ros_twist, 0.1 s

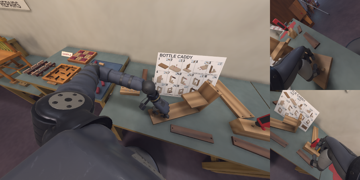R 468 -361 315, 0 0 -100, 88 48 0, 7, tips 17 31 106, 18 63 108, 7 44 74, -10 40 66, -21 39 59. L 386 85 29, 0 0 -100, -19 98 0, 6, tips 18 -32 104, 18 -63 107, 7 -43 74, -10 -40 66, -22 -39 59. Base. Head 40 51. Camera 107 50 569, 48 41 -77, 64 -77 0

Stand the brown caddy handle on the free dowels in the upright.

right_twist: {linear: {x: 0.000, y: 0.000, z: 0.000}, angular: {x: 0.00, y: 0.00, z: 0.00}}
right_gripper: {position: 0.008}
right_thumb: {thumb_x: 0.000, thumb_y: 0.000, thumb_z: 0.000}
right_index: {index_x: 0.000, index_y: 0.000, index_z: 0.000}
right_middle: {middle_x: 0.000, middle_y: 0.000, middle_z: 0.000}
right_ring: {ring_x: 0.000, ring_y: 0.000, ring_z: 0.000}
right_little: {little_x: 0.000, little_y: 0.000, little_z: 0.000}
left_twist: {linear: {x: 0.002, y: 0.003, z: -0.031}, angular: {x: 0.00, y: 0.00, z: 0.00}}
left_gripper: {position: 0.007}
left_thumb: {thumb_x: 0.000, thumb_y: 0.000, thumb_z: 0.000}
left_index: {index_x: 0.000, index_y: 0.000, index_z: 0.011}
left_middle: {middle_x: 0.000, middle_y: 0.000, middle_z: 0.000}
left_ring: {ring_x: 0.000, ring_y: 0.000, ring_z: 0.000}
left_little: {little_x: 0.000, little_y: 0.000, little_z: 0.000}
cmd_vel: {linear: {x: 0.000, y: 0.000}, angular: {z: 0.00}}
head: {pan: 0.00, tilt: 0.00}
